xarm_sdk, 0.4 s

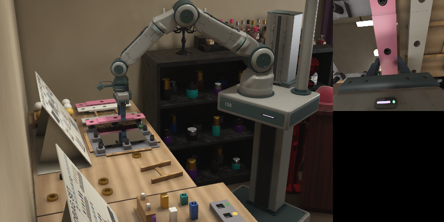R 508 -397 58, 0 0 -100, -48 -88 0, 49. Base. Camera 1631 901 760, -68 -63 -37, -68 74 0
arm.set_servo_cartesian([508.5, -397.2, 58.0, -179.9, 0.0, -28.8])
arm.set_gripper_position(378)
base.move(0.0, 0.0, 0.0)

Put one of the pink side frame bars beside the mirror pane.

arm.set_servo_cartesian([509.0, -397.4, 41.2, -179.9, -0.1, -28.8])
arm.set_gripper_position(301)
